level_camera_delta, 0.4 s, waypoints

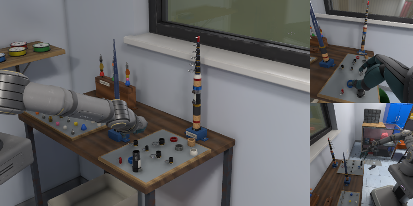R -85 606 1224, -32 79 53, 85 -1 53, 18, tips 13 18 104, 13 61 105, 5 37 62. Base. Camera 748, -1 38 92, 100 2 0

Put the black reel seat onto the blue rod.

R507527472502497502499t500500500i500500500m500500500 B500500500
